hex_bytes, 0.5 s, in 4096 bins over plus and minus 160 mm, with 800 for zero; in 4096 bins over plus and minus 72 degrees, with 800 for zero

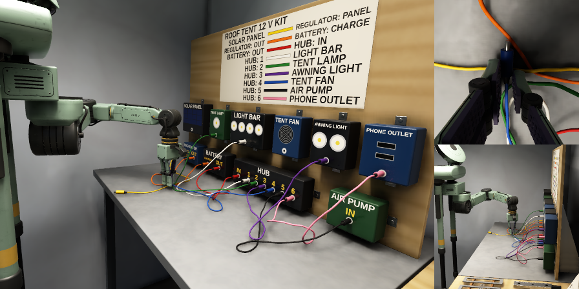R -173 320 999, 1 100 0, 60 0 80, 11. Base. Camera 350, 1 16 99, 100 -5 0

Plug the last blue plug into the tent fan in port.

7B173428280681E9BBF2C800800800
